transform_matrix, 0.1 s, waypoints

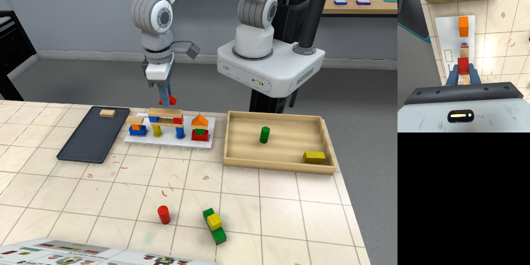R 542 59 159, -1 0 -100, 77 64 -1, 24. Base. Camera 847 527 566, -47 -53 -71, -72 70 -4
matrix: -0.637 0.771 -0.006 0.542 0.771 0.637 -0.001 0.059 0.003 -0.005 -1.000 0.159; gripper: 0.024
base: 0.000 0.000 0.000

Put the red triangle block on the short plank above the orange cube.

matrix: -0.612 0.791 -0.005 0.606 0.791 0.612 -0.007 -0.018 -0.002 -0.008 -1.000 0.129; gripper: 0.000
base: 0.000 0.000 -0.001
